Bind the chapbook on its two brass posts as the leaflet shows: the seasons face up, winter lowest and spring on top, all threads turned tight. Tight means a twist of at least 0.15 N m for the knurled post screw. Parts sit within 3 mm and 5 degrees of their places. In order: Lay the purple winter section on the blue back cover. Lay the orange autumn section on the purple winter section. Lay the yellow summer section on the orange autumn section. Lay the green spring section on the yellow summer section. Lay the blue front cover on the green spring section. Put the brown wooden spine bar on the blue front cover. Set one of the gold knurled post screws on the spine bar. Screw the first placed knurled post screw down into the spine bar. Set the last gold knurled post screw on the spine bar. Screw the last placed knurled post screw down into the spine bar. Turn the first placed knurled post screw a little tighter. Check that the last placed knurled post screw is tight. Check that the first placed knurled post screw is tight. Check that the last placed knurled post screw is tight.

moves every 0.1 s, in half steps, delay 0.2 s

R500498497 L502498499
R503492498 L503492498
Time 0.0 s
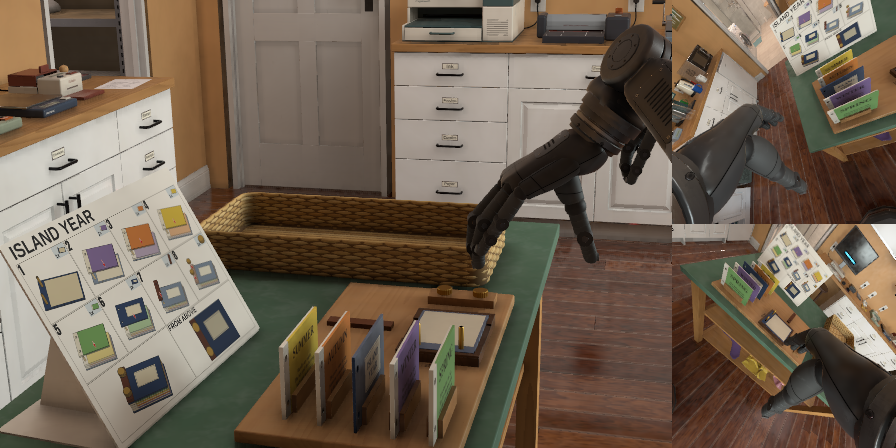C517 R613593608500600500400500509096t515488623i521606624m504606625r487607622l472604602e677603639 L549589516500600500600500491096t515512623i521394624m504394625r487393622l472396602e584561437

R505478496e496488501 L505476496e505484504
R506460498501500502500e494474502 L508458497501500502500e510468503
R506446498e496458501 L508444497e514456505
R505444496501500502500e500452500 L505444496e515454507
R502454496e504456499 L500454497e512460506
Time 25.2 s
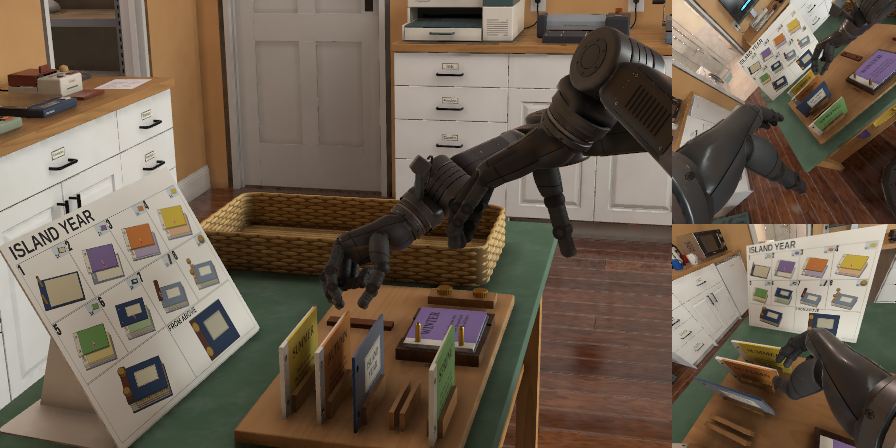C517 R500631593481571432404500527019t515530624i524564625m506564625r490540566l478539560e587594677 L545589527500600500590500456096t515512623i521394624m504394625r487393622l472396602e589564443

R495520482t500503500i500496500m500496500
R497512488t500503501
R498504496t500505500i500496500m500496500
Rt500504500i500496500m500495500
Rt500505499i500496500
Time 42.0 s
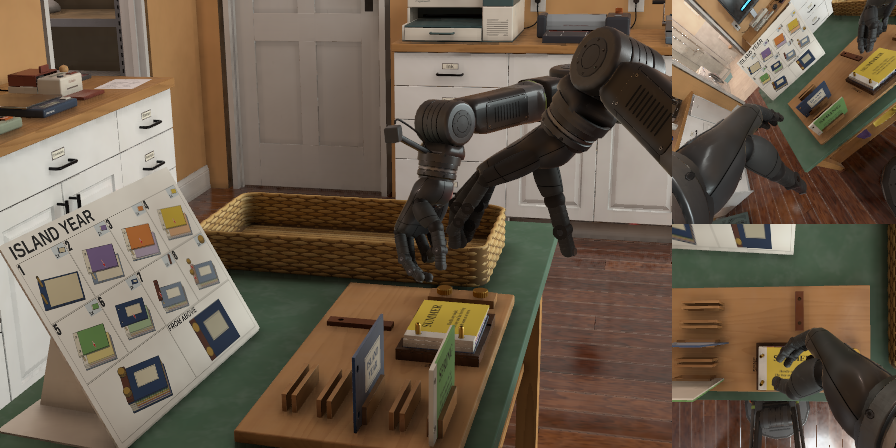C517 R530629617521572433435561546022t515528625i523566625m506565625r490540566l479539559e597578689 L545589527500600500590500456096t515512623i521394624m504394625r487393622l472396602e589564443

R521502394497484558500
R520508398497484558500
R518508406496486554500
R514506427497490542500
R508502453498494528500
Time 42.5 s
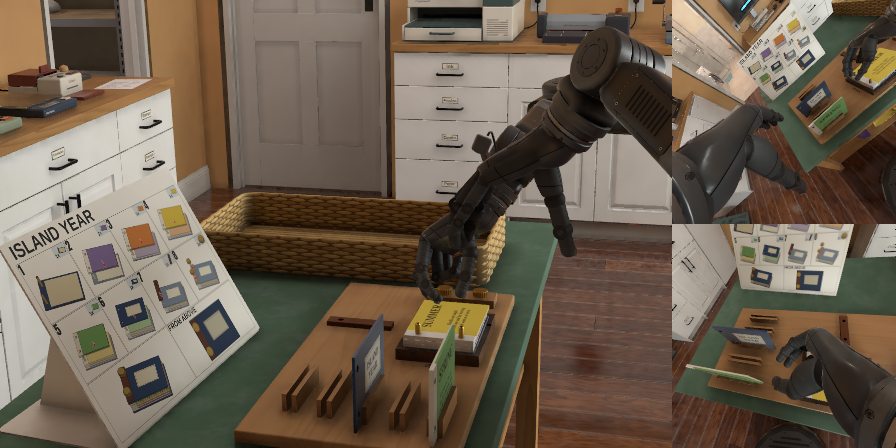C517 R533629591493574433408521534022t515528625i523566625m506565625r490540566l479539559e594584686 L545589527500600500590500456096t515512623i521394624m504394625r487393622l472396602e589564443

R504500478499496516500
hold
hold
hold
hold
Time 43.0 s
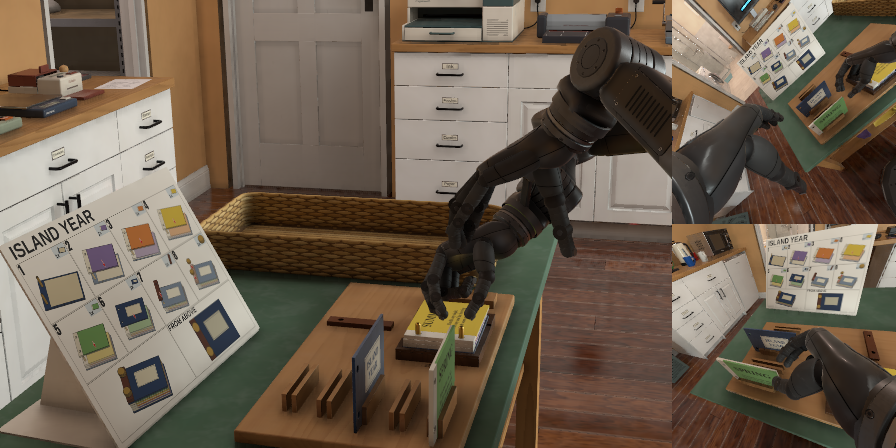C517 R535629579480571432404500528022t515528625i523566625m506565625r490540566l479539559e590594681 L545589527500600500590500456096t515512623i521394624m504394625r487393622l472396602e589564443

hold
R500500504
hold
R500500504
Re498492500
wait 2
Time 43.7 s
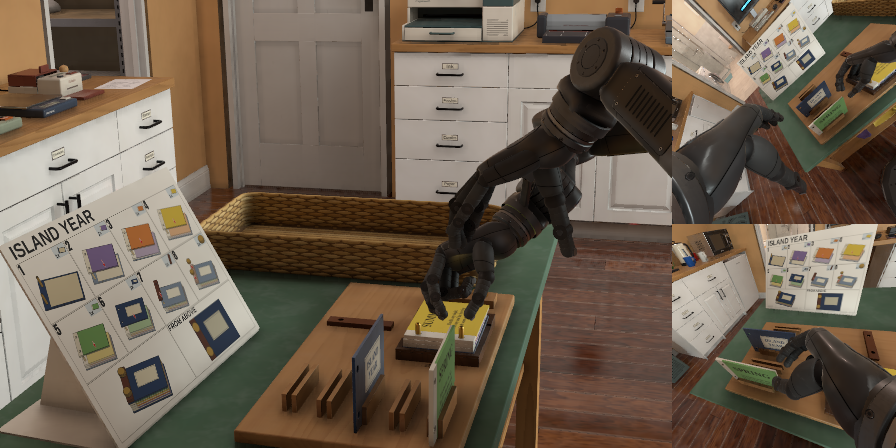C517 R535630580481571432404500528022t515528625i523566625m506565625r490540566l479539559e591593681 L545589527500600500590500456096t515512623i521394624m504394625r487393622l472396602e589564443

R502504496t500503499i500499500
R499512488t501509498i500496499m500497499r500500498l500500499
R496520478t500503499i500499500m500499500r500500499l501500500
R494526474t501507498i500497499m500497499r500500498l500501499
R494524476t500498501i500500501m500500501r500500501l500500501
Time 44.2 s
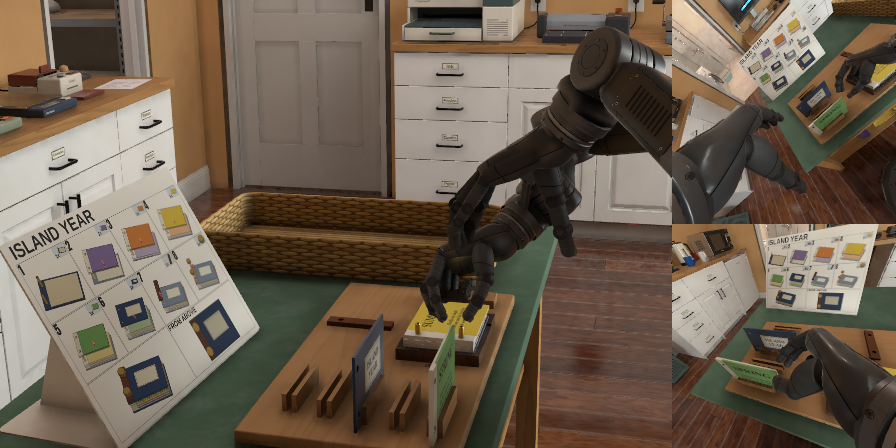C517 R534631579480571432404500528018t515531624i523565625m506565625r490540566l479539559e590594680 L545589527500600500590500456096t515512623i521394624m504394625r487393622l472396602e589564443

R494520480t500500501i500497500m500497500
R495510488t499500502i500497501m500497501
R498506496t500503500i500495500m500496500
Rt500504500i500495500m500496500
R500498500t500505500i500494500m500495500
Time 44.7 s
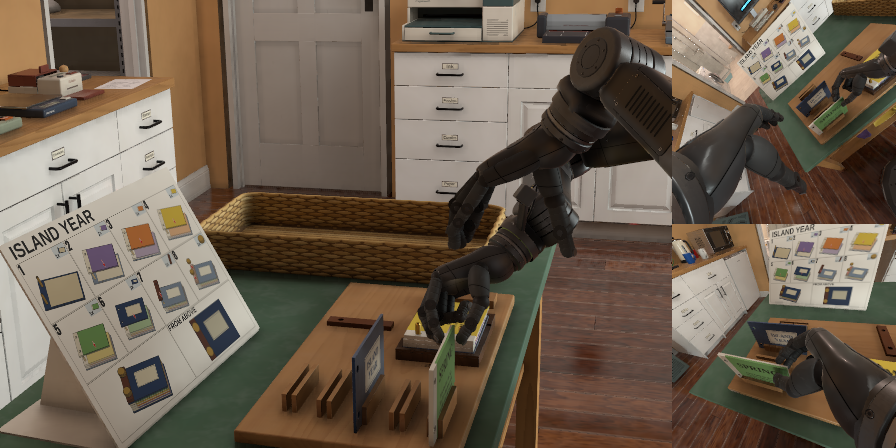C517 R532636573481571432404500528013t515534624i523561625m506561625r490540566l478539560e587599675 L545589526500600500590500456096t515512623i521394624m504394625r487393622l472396602e589564443

Ri500494500m500495500
R500498502t500501500m500495500
R500498502t500503499i500497499m500499500
Rt501511496i499495498m500497498r500500499l501501499
R500494502t502520493i498492497m500494497r500500497l501500497
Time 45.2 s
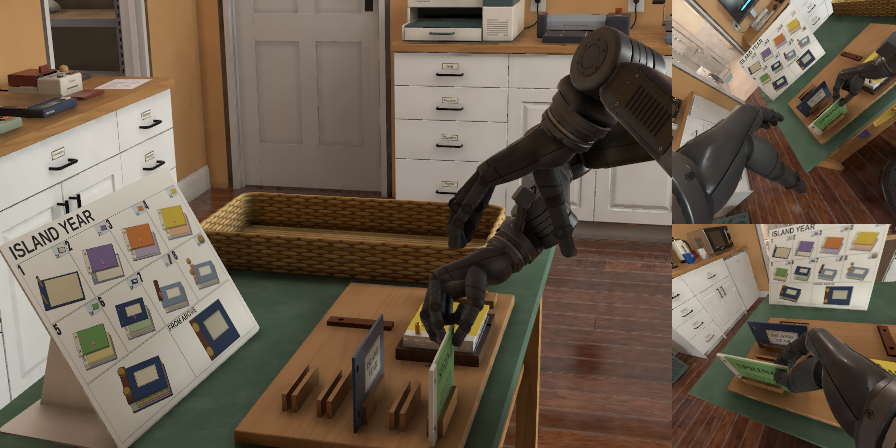C517 R532637573480571432404500528004t515536625i524554626m506555626r490540566l478539560e587599675 L545589527500600500590500456096t515512623i521394624m504394625r487393622l472396602e589564443

R502488502t502523491i497490496m500492495
R502468502t502521492r500500497l501500497e494476502
R500448506500500496500i498488495m499491495r500500497l501500497e493460507
R497422518497498486500i498488495e497434518
R497406532492494475500m499492496r500500497l500500498e509418531
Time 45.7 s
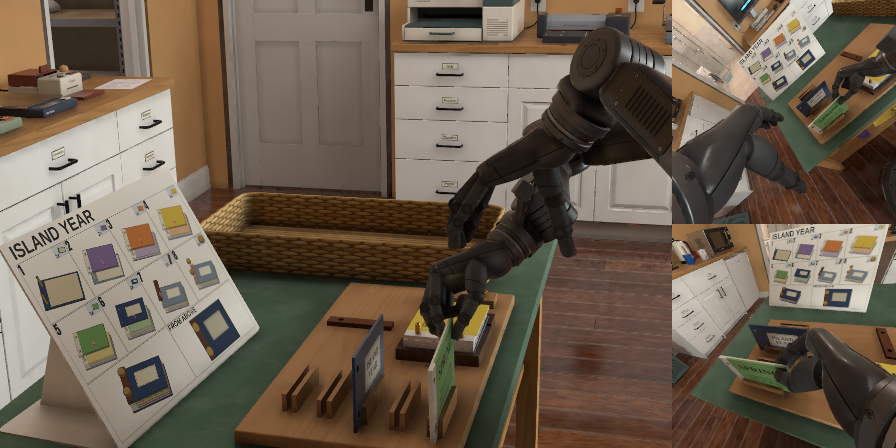C517 R532633573481571432404500528001t515539624i523555626m507555625r490540563l479539556e586597675 L545589527500600500590500456096t515512623i521394624m504394625r487393622l472396602e589564443

R494402547489492463500
R493412559486492455500r500501497l500500498e529436540
R490440575488496447500e531464534
R489472589487498441500
R488500599489500439500r499501498l500501499
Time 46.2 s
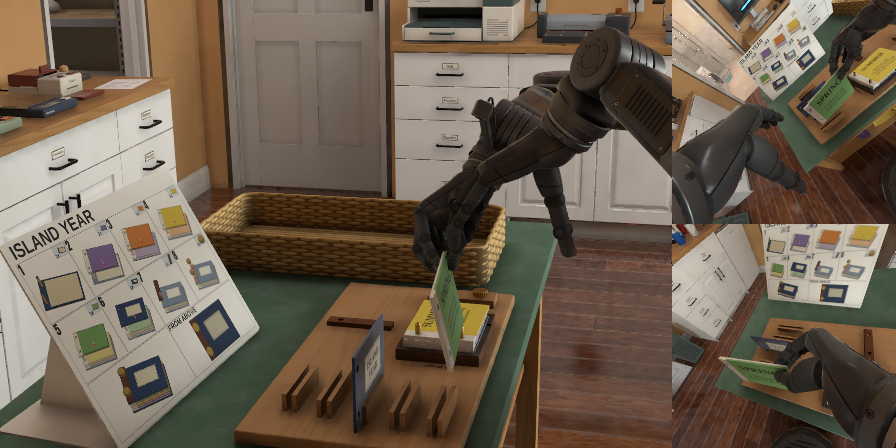C517 R531611585506566426409534522001t515539624i524554626m507555625r490541558l479539553e591578684 L545589527500600500590500456096t515512623i521394624m504394625r487393622l472396602e589564443

R486514603489502437500
R488524601491504437500
R490526601491504437500r500501499l500501499
R494530597491504439500
R496538595491504439500
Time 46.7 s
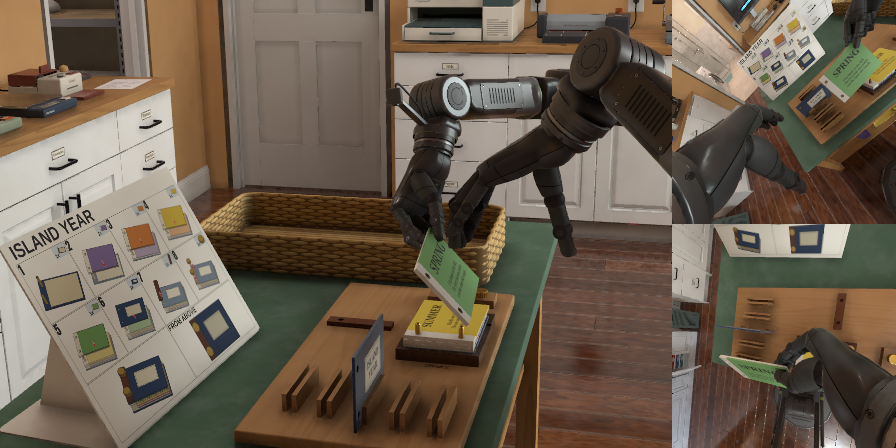C517 R529613607533550420436574519001t515539624i524554626m507555624r490542557l478540552e594579687 L545589527500600500590500456096t515512623i521394624m504394625r487393622l472396602e589564443

R501552582493504440500e476518474
R502566574495506444500e469516468
R503572564496506448500e465524461
R503572560498508452500e464534453
R506558546499506462500e468532454
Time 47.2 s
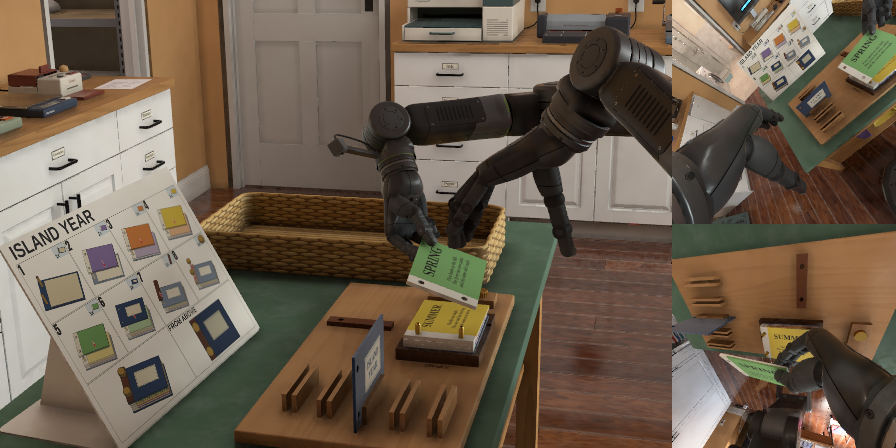C517 R529626630548519415486598514001t515539625i524554626m507555624r490542556l478541551e588585680 L545589527500600500590500456096t515512623i521394624m504394625r487393622l472396602e589564443

R507538532498504472500
R505518516499502486500
R502506506t503521492i498490496m499492497r500501500l500501500
hold
R502498500
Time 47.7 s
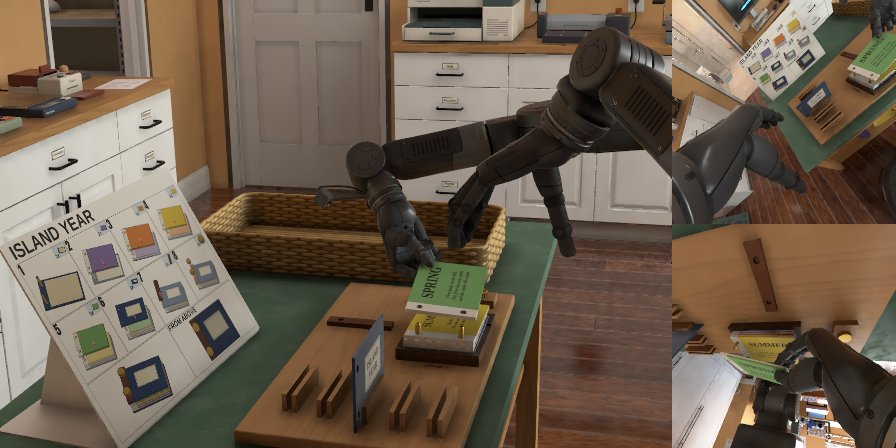C517 R530635637548507413507599512001t515539625i524554626m507555625r490542556l478541551e582590673 L545589527500600500590500456096t515512623i521394624m504394625r487393622l472396602e589564443

hold
hold
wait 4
R504500500500500496500
R504504500501502492500t504522491m499491496
R504510500501502490500
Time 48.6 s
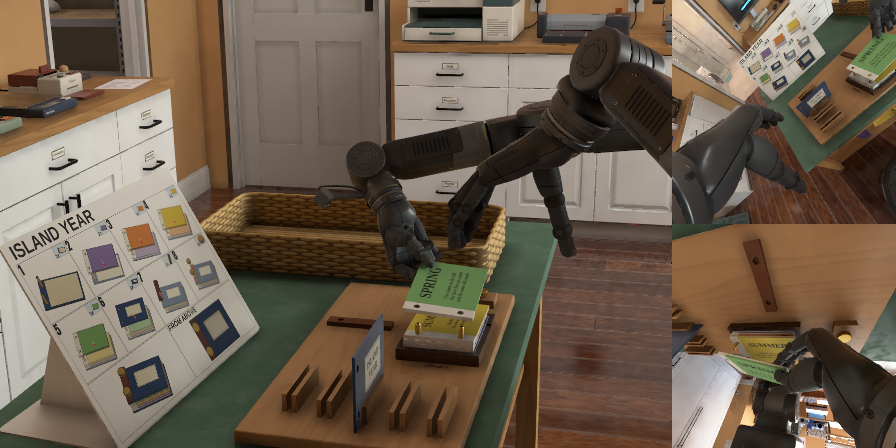C517 R530635638548508413507599513001t515539625i525554626m507555625r490543556l478542551e582590673 L545589527500600500590500456096t515512623i521394624m504394625r487393622l472396602e589564443

R504512500501502490500
R506514500501502492500
R504514500502500494500
R504514502
R502512500500500500500
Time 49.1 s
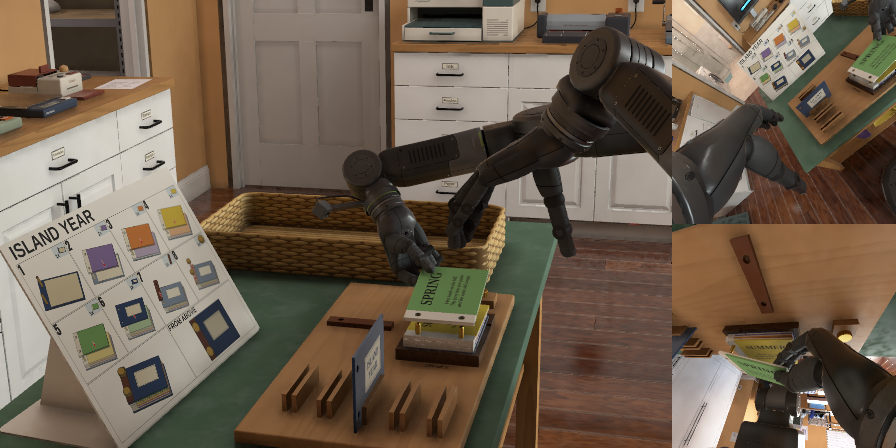C517 R530638637547505412515598514001t516539625i525554626m507555625r490543556l478542551e580592669 L545589527500600500590500456096t515512623i521394624m504394625r487393622l472396602e589564443

R502510500
R502506500
R502504500
hold
hold
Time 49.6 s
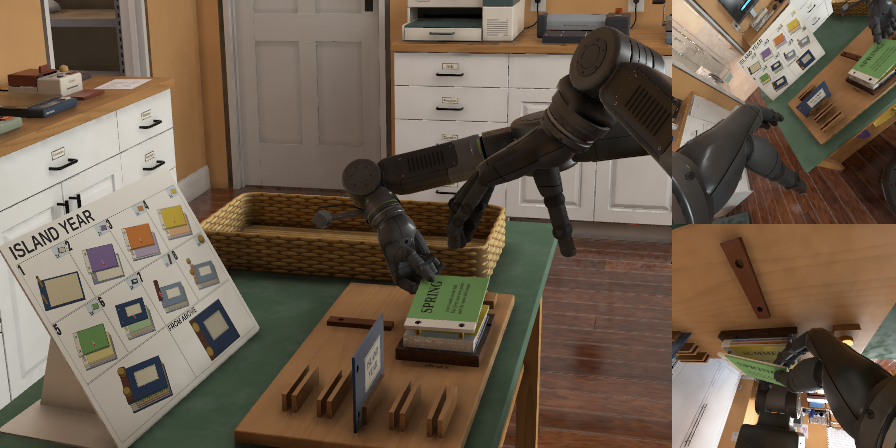C517 R530641638547505412516598514001t516539625i525554626m507555625r490543556l478542551e580594667 L545589527500600500590500456096t515512623i521394624m504394625r487393622l472396602e589564443

hold
hold
R502496498504500502500t503517494i498492497m499493497
R502496498510500505500t501506498i499497499m500498499
R502494498519500510500t500499500i500501500m500501500
R504492498525500514500t500499500i500502500m500501500
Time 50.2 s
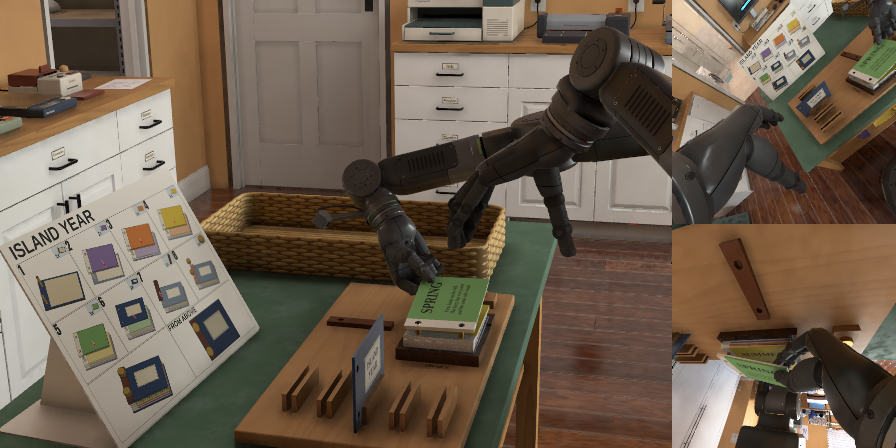C517 R530642638547507412515598516001t516539625i525554626m507555625r490543556l478542551e580594668 L545589527500600500590500456096t515512623i521394624m504394625r487393622l472396602e589564443

R504490496530500518500t500498500i500502500m500502500
R504492498532500517500t500498500i500502500m500502500
R502494500529500516500t500495500i500506500m500506500r500499501l500499501
R500494504527500514500t500492500i499509500m500510500r500500503l500500503e512468519
R497496508523500512500m499510499r500499504l500499504
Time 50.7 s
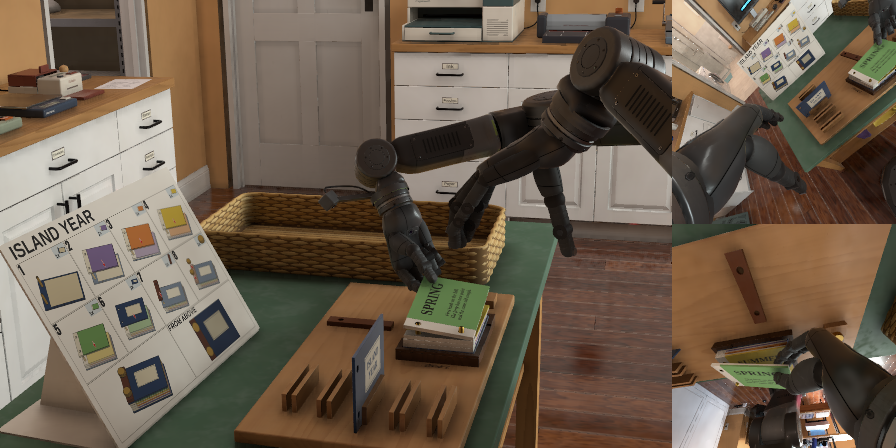C517 R531641637545535418502591540009t515535625i525558626m507560626r490543556l478542551e586586678 L545589527500600500590500456096t515512623i521394624m504394625r487393622l472396602e589564443

R495498514519500510500m499505500r500499503l501497504
R493502517515500509500m500499500r500497504l501498505
R492500519513500509500i500500499m500497500r500498504
R492490519508500505500
R493476517506500503500r500500502l501500502
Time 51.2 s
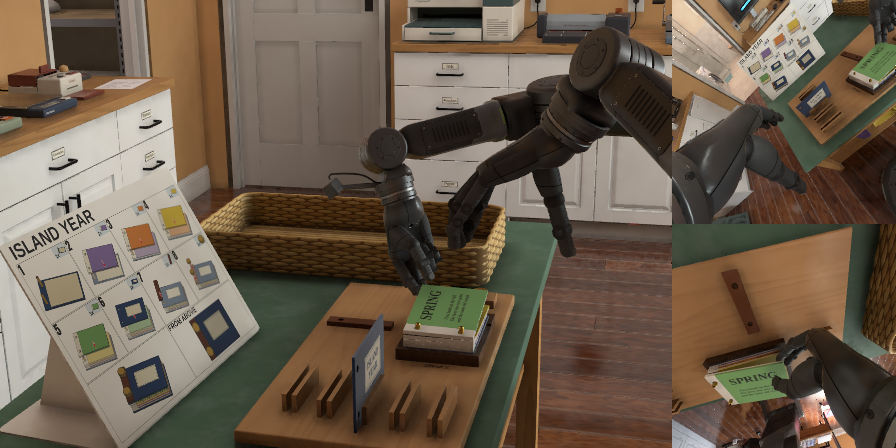C517 R529642640541551424495584554023t515528625i524566626m506567625r490540562l478539557e587582680 L545589527500600500590500456096t515512623i521394624m504394625r487393622l472396602e589564443

R494458504502500506500r500500502
R495444490501496512500l500500501
R491446467500490526500
R487460443499486540500
R484470425500482552500e522482520
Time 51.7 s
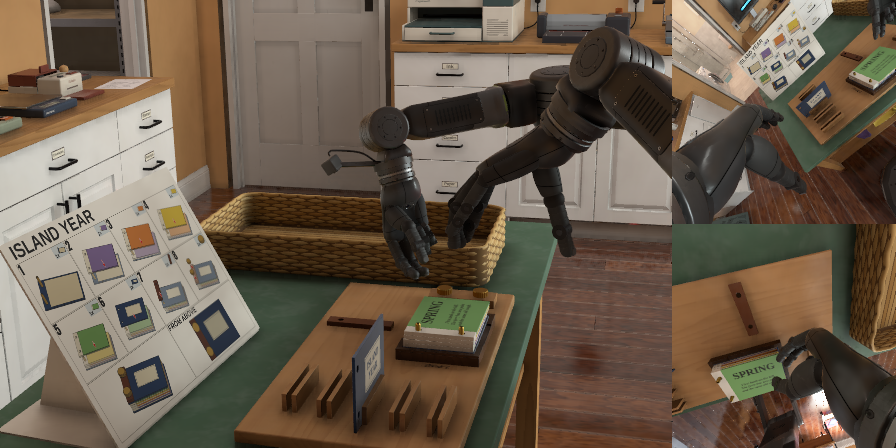C517 R527634641538557427488581557023t515528625i524566625m506566625r490540565l479539560e588578681 L545589527500600500590500456096t515512623i521394624m504394625r487393622l472396602e589564443

R483478417499480556500e515488515
R481480411499478560500e515494513
R483484411499480560500e511504509
R483486413499480560500e506506505
R483492413497480562500e500512500
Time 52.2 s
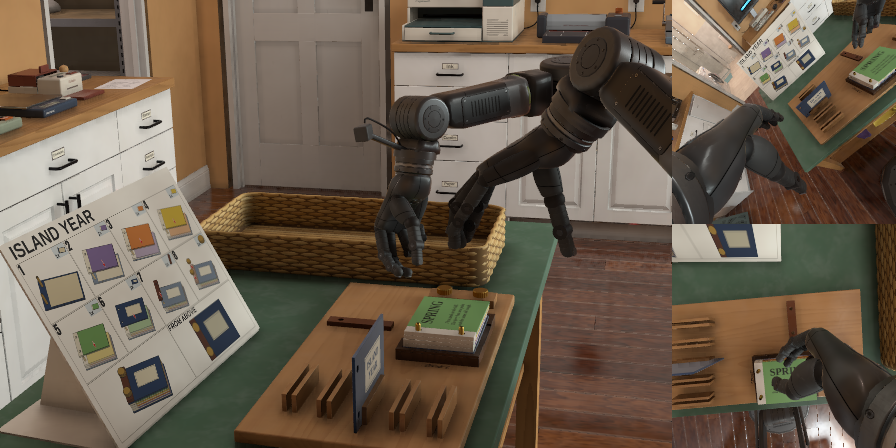C517 R521628622520571433444565551023t515528625i524566625m506566625r490540566l478539560e592574685 L545589527500600500590500456096t515512623i521394624m504394625r487393622l472396602e589564443

R483498415497478562500
R483504415499480560500
R483508419499480558500
R483510421498482554500
R489508441497486542500
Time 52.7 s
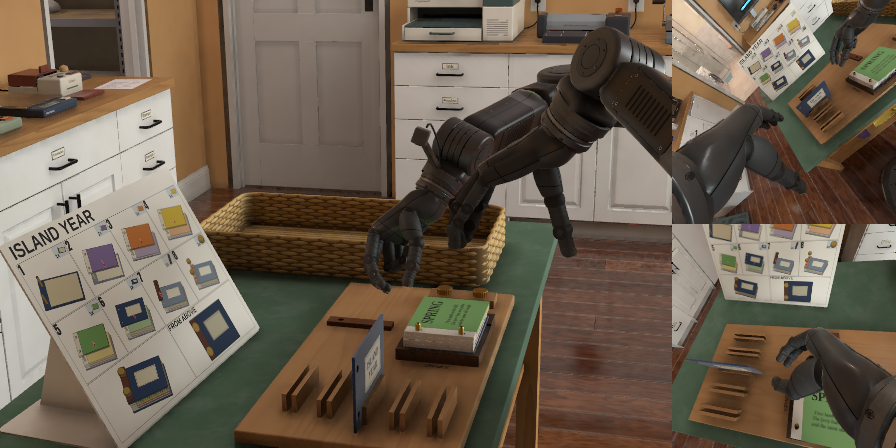C517 R515628601494575434411526538023t515528625i524566625m506566625r490540566l478539560e591578684 L545589527500600500590500456096t515512623i521394624m504394625r487393622l472396602e589564443

R493506458498490530500
R497502482499496516500
hold
hold
hold
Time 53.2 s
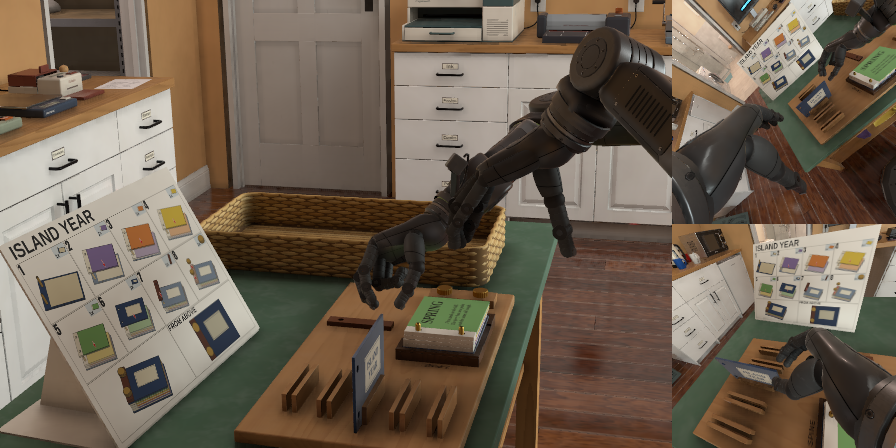C517 R512629589480571432404500528023t515528625i524566625m506566625r490540566l478539560e589588680 L545589527500600500590500456096t515512623i521394624m504394625r487393622l472396602e589564443

hold
hold
R500500502
hold
R500498502
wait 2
R502498502
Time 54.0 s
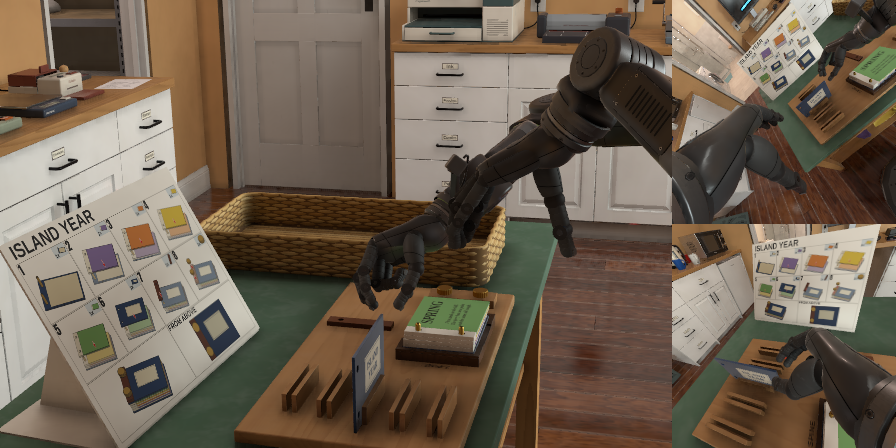C517 R512629589480571432404500528023t515528625i524566625m506566625r490540566l478539560e589589680 L545589527500600500590500456096t515512623i521394624m504394625r487393622l472396602e589564443

R502502498t500502499i500501500
R499506492t500508498i500499500m500497499r500501500l501500499
R497514484t500502500m500498500l501500500
R494522476t500503500i500499500m500499500e484512481
R494526474t501507498i499497499m500497499r500500498l500500498
R494522476t500503500i500497500m500496500r500500501l499500500
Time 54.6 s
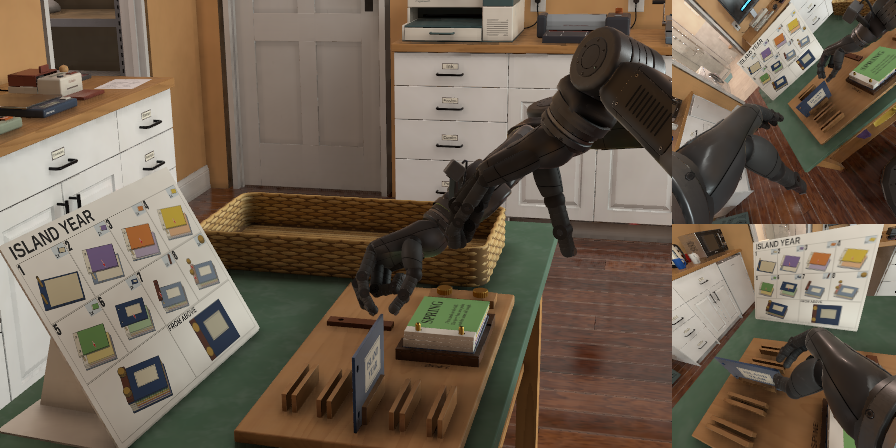C517 R511632587480571432404500528017t515532624i524565625m506564625r490540565l479539560e588590679 L545589527500600500590500456096t515512623i521394624m504394625r487393622l472396602e589564443

R497516484t500502501i500497501l500500501
R497508492m500497501l500500501
Rt500502500i500496500m500496500
R500498500t500505500i500494500m500495500
Ri500494500m500495500
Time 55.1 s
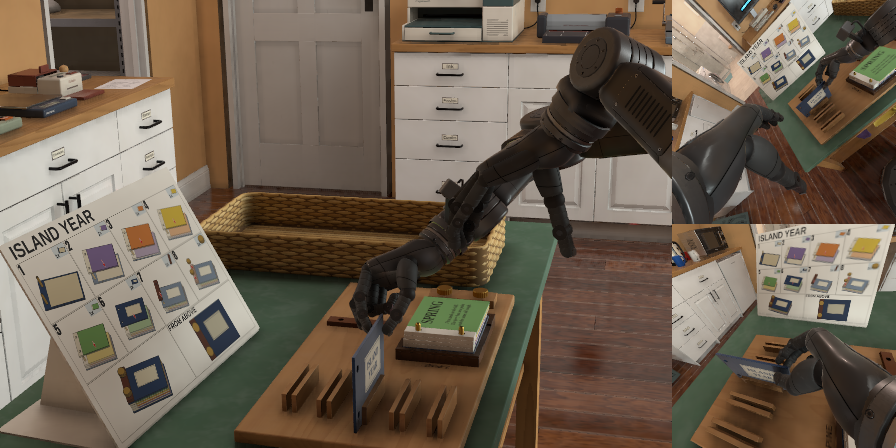C517 R509636583480571432404500529010t515536625i524562626m506559625r490540566l479539560e585593675 L545589527500600500590500456096t515512623i521394624m504394625r487393622l472396602e589564443

Rt500504500i500495500m500495500
R502498502t500499500i500494500m500501500
Rt500506498i499497499m500498499r500500499
Rt501514495i499495497m499495497r500500497l501500498
R500494502t502522492i498493496m499491496l501500497
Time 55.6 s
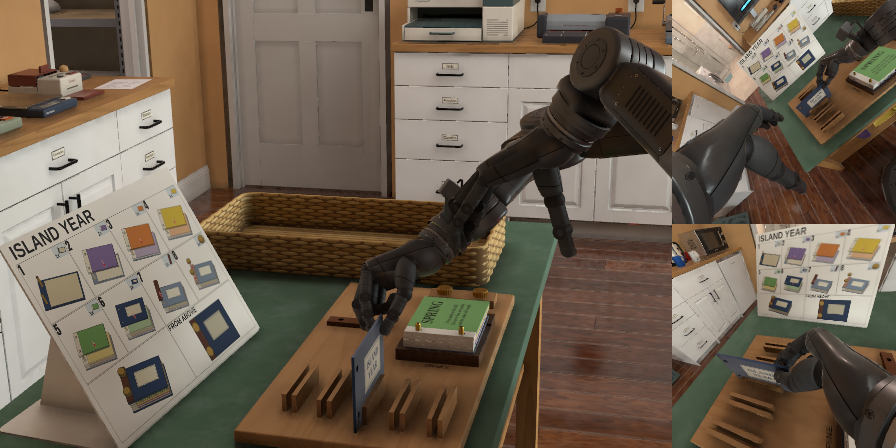C517 R509636583480571432404500528002t515538625i524554626m506555626r490540566l478539560e585593674 L545589527500600500590500456096t515512623i521394624m504394625r487393622l472396602e589564443

R500480502500498500500t502521491i498491496m499491495r500500497
R502458502t502520492r500500497l501500497
R501432510497498492500t502519492r500500497
R500410524494496480500i498490496r500500497l500500498e501418518
R497402540492494471500r500500497l500500498e508412521
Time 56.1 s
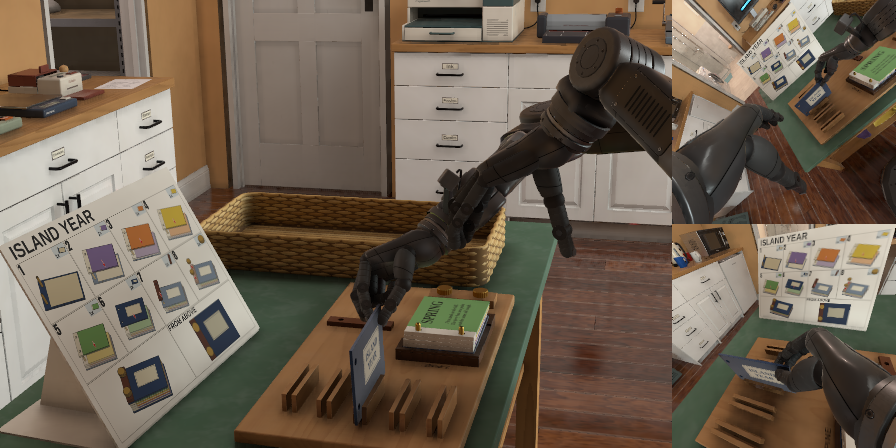C517 R509631583481571432404501528000t515541624i524555625m506555625r490540562l479539556e584591675 L545589527500600500590500456096t515512623i521394624m504394625r487393622l472396602e589564443

R498410550489494461500e512426519
R503428556486494455500r500501497l500501498
R511452565486496447500
R520482575487498441500
R529506582489500437500r499501499l500501499
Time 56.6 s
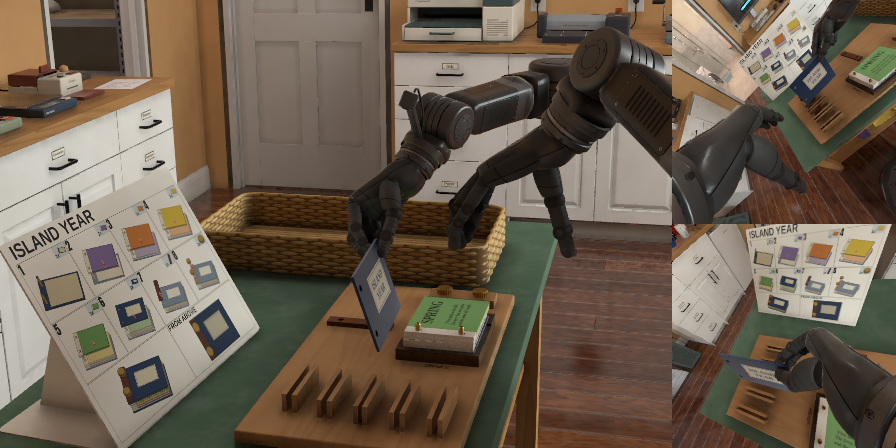C517 R510610595508565425409536522000t515541624i524555625m506555625r491541557l479540553e587573680 L545589527500600500590500456096t515512623i521394624m504394625r487393622l472396602e589564443

R531518584491502435500
R535526583491502435500
R535530583491504435500m500491496r500501499l500501499
R537536581491504437500
R534544575493504438500e489518487
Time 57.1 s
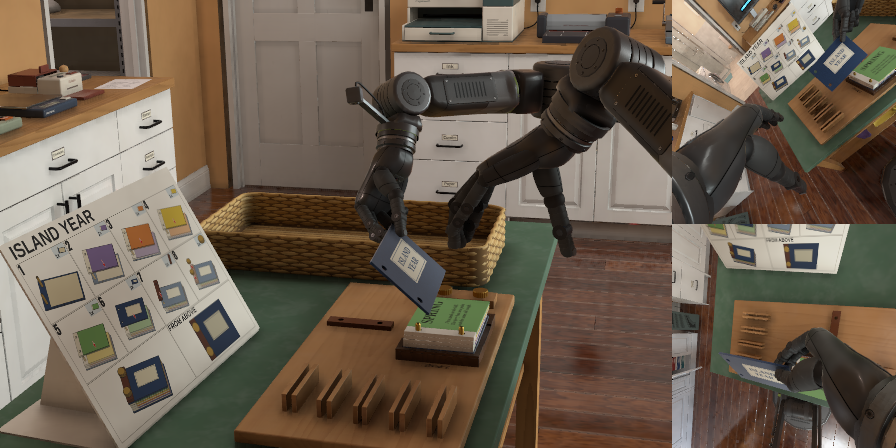C517 R518613613535547419438576518000t515541624i524555625m506555625r490542557l478541552e588575681 L545589527500600500590500456096t515512623i521394624m504394625r487393622l472396602e589564443

R534558569495504442500
R531568562495506444500
R531574556498508448500
R528572550498508452500
R523554538499506464500
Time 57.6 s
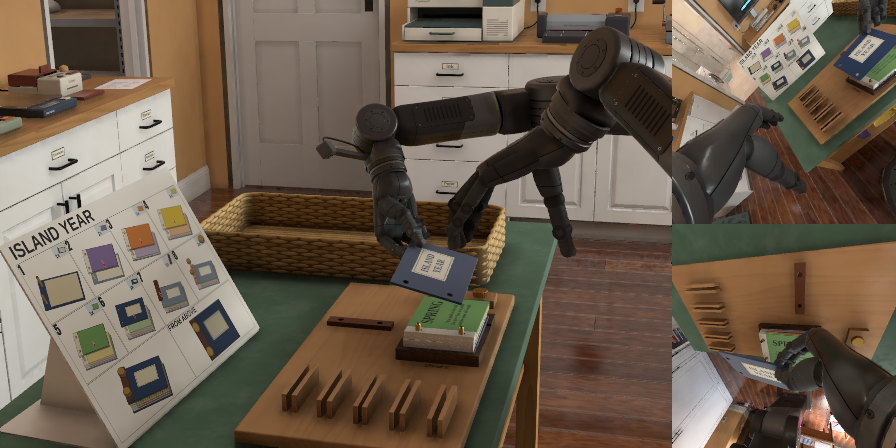C517 R527627632548518414488598514000t516541624i524555625m507555625r490542556l478542551e585584677 L545589527500600500590500456096t515512623i521394624m504394625r487393622l472396602e589564443

R518536525498502476500
R509514511
R504504504
R502498500
hold
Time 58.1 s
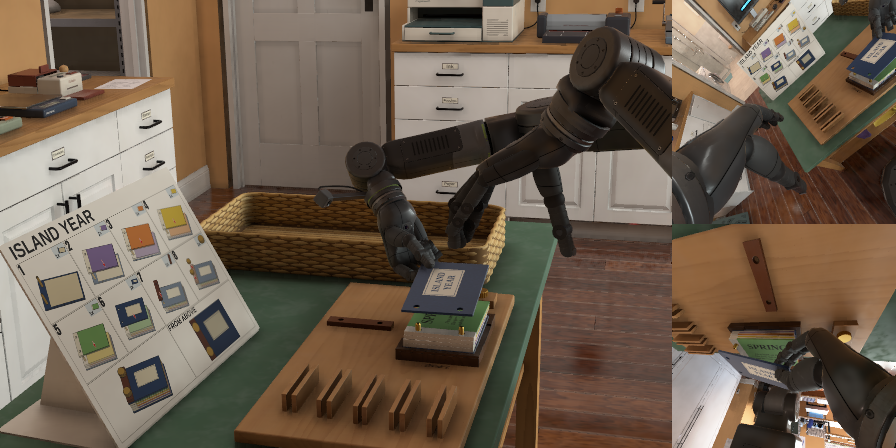C517 R530635638548507413507599512000t516541624i524555625m507555625r490542556l478542551e582589673 L545589527500600500590500456096t515512623i521394624m504394625r487393622l472396602e589564443

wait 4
R502496498
hold
hold
hold
R502500500502500500500
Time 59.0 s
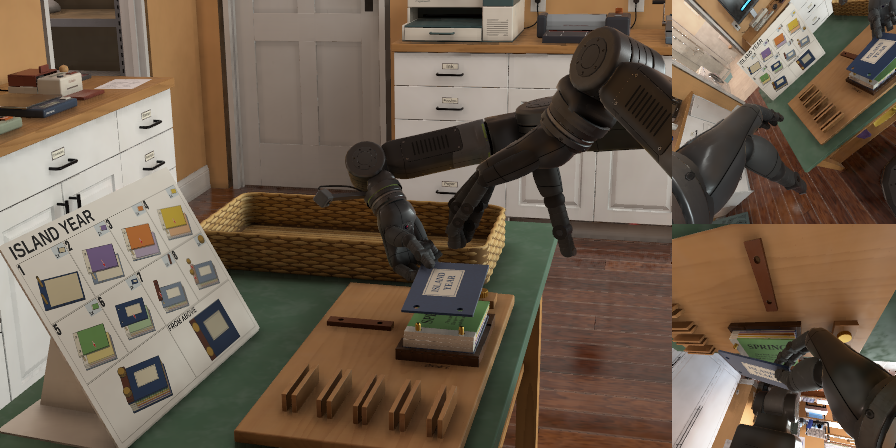C517 R530635637548508413507599512000t516541624i524555625m507555625r490542556l478542551e582589673 L545589527500600500590500456096t515512623i521394624m504394625r487393622l472396602e589564443

R502502500504500500500
R504506500506500500500
R504508500508498499500
R502508502
R502508500504498502500
R502512500
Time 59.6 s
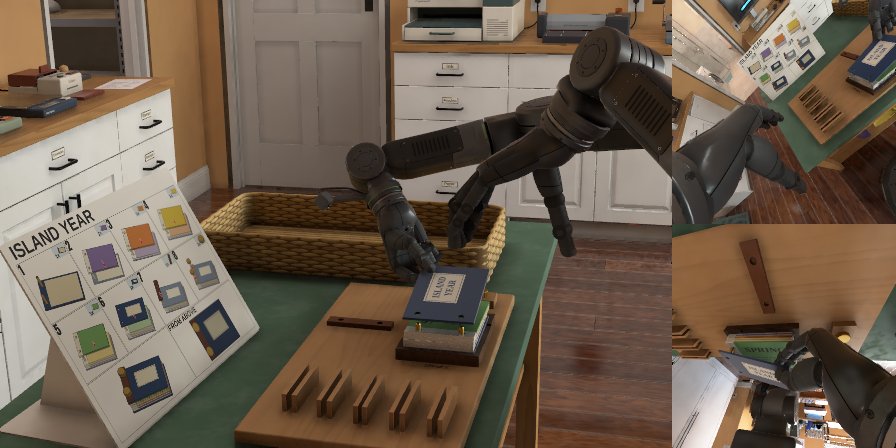C517 R530637637549512414507598517000t516541624i524555625m507555625r490542556l478542551e582589672 L545589527500600500590500456096t515512623i521394624m504394625r487393622l472396602e589564443

R504512500
R502510500
R502506502
hold
R502500500
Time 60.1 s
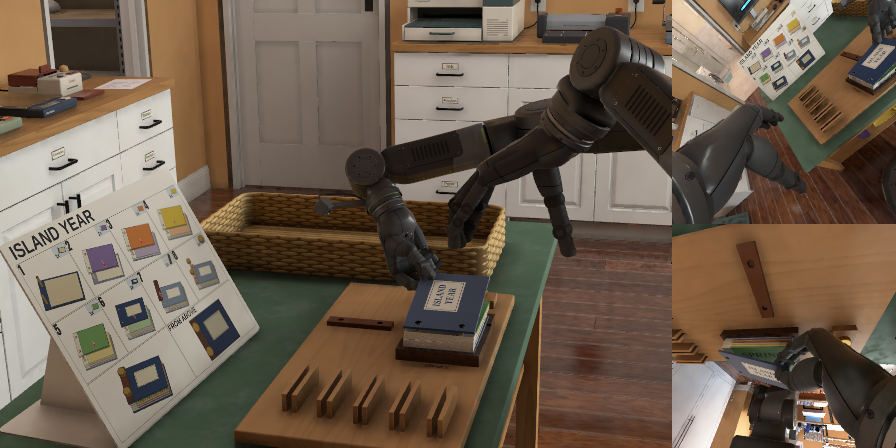C517 R530640637550513414506598518000t516541624i524555625m507555625r490542556l478542551e582590672 L545589527500600500590500456096t515512623i521394624m504394625r487393622l472396602e589564443

hold
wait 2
R502496500502500502500t501510497i499495498m499495498
R504496500506500503500t499500500i500499500m500499500
R504494500515500509500t500499500i500501500m500501500
R504494498519500512500t500499500i500502500m500502500e514470527
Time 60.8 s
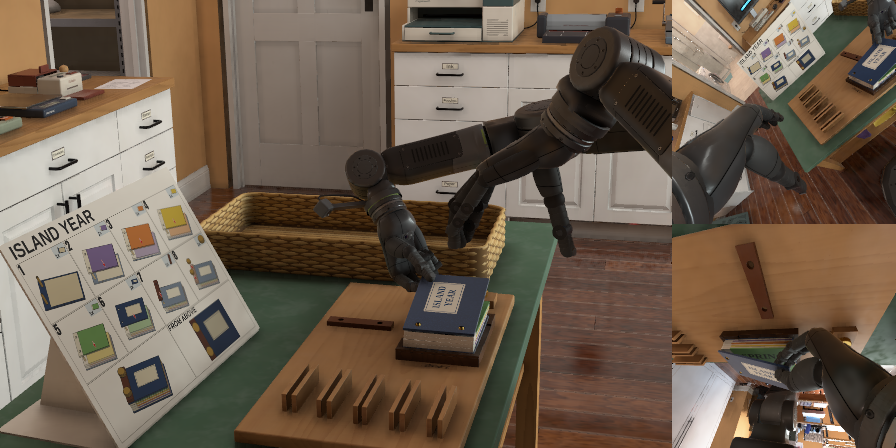C517 R530640637550514414506598519000t515540624i524555625m506555625r490542556l478542551e582590672 L545589527500600500590500456096t515512623i521394624m504394625r487393622l472396602e589564443

R502492498523500514500t500499500i500503500m500503500
R502492498523500514500t500498500i500503500m500503500
R502492500523500514500t500491500i500508500m500508500r500500503l501498502
R500494502521500514500t500491500i500508500m500508500r500499504l500499503
R497496506519500512500t500492500r500498507l501498506
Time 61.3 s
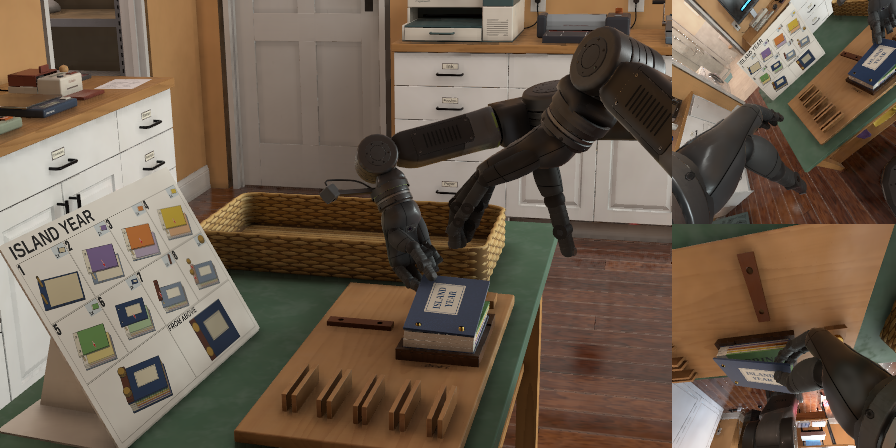C517 R530640637547534419496593536007t515537625i524559625m507559625r490542556l478542551e585584678 L545589527500600500590500456096t515512623i521394624m504394625r487393622l472396602e589564443

R495498512517500511500i499502500m500502500l500500504
R493500515515500509500r500500504l500500502
R493500517513500507500r500500502l500500502
R491494517510500505500r500500502
R491484517506500503500r500500502
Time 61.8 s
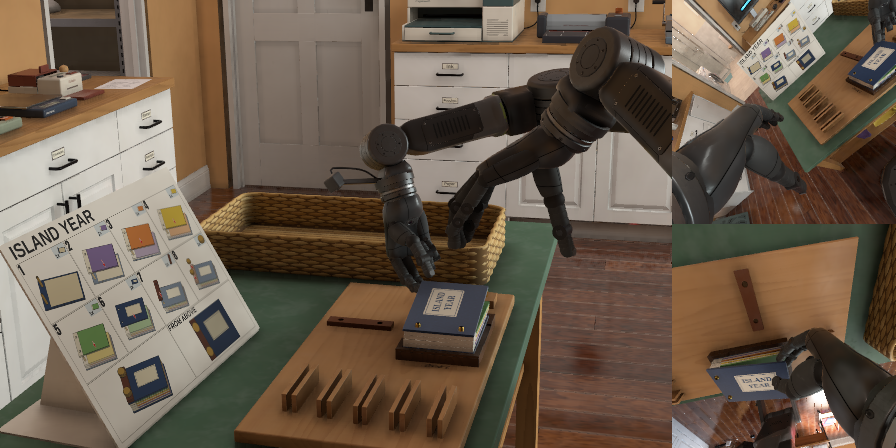C517 R529641640543550425488586550023t515528625i524566626m507566626r490541564l478540557e587580680 L545589527500600500590500456096t515512623i521394624m504394625r487393622l472396602e589564443

R493464513504498504500l500500501
R495450508500492506500m500499500r500500501
R490452503497478514500
R486466495496460522500l501499501
R479484492494444531500e489490489
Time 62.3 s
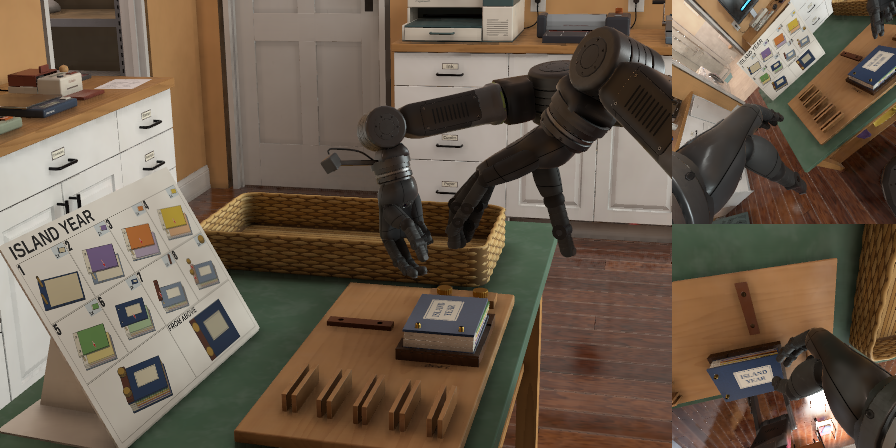C517 R526634643544555429482583553023t515528625i523566625m507566625r490541566l478540559e587576680 L545589527500600500590500456096t515512623i521394624m504394625r487393622l472396602e589564443

R475496488493434537500e489498489
R475502490491430539500e493504493
R477502490491430539500e498508496
R477504490491430541500e498508498
R479504490491430541500
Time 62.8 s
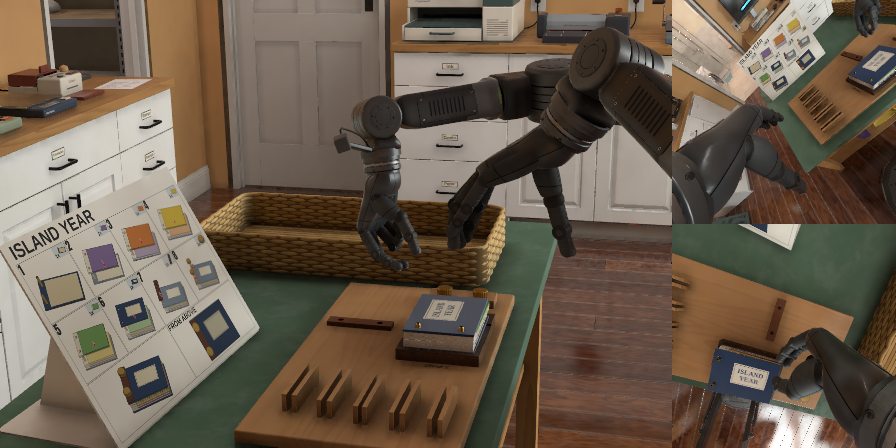C517 R521632642557566452438573527022t515528625i523566625m507565626r490540566l479539560e585575678 L545589527500600500590500456096t515512623i521394624m504394625r487393622l472396602e589564443

R479502490491430541500
R479502492491430541500
R481502492491430541500
R481504492491430541500
R483508491491428541500e498518498
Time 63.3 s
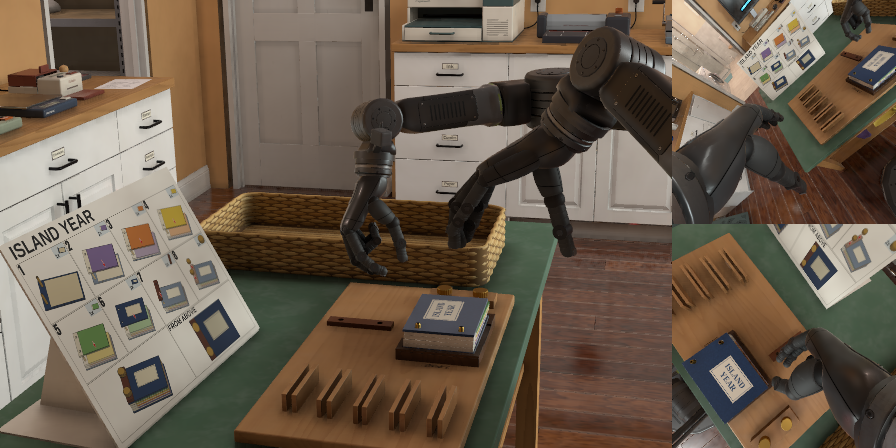C517 R514634640551584481415546475022t515528625i523566625m507565626r490540566l479539560e585578678 L545589527500600500590500456096t515512623i521394624m504394625r487393622l472396602e589564443

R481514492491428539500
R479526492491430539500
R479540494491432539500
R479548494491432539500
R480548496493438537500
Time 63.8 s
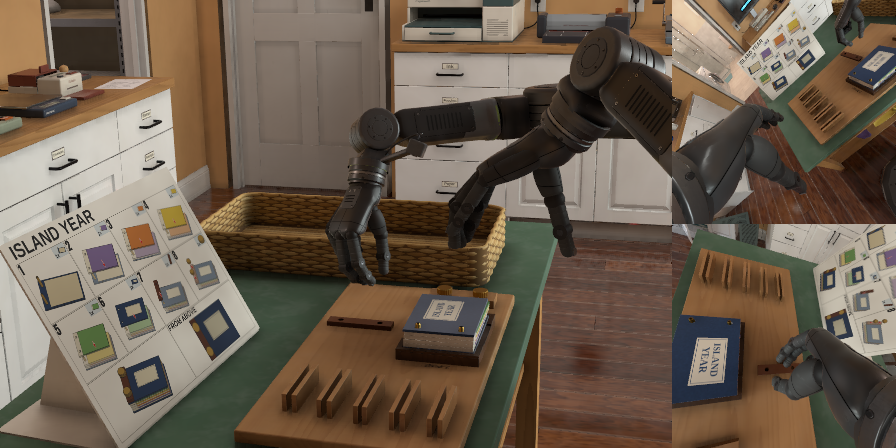C517 R508639639525597499436516425022t515528625i523566625m507565626r490540566l479539560e585584677 L545589527500600500590500456096t515512623i521394624m504394625r487393622l472396602e589564443

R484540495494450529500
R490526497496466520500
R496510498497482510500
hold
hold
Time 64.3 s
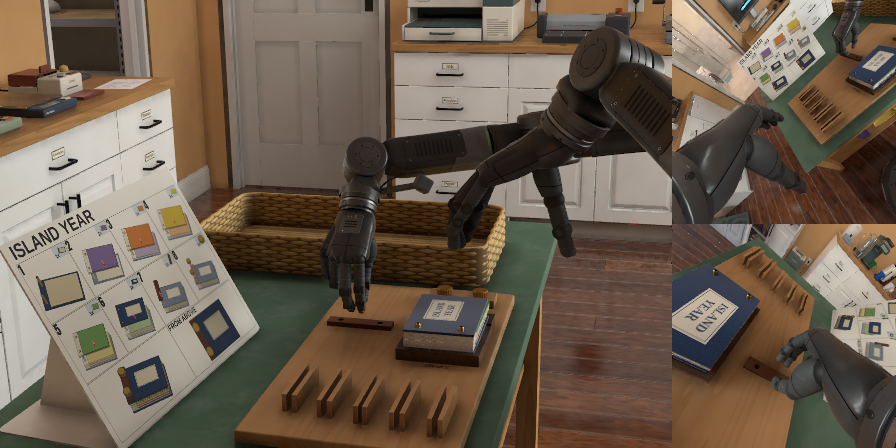C517 R503649638501600500471500404022t515528625i523566625m507565626r490540566l479539560e582593671 L545589527500600500590500456096t515512623i521394624m504394625r487393622l472396602e589564443

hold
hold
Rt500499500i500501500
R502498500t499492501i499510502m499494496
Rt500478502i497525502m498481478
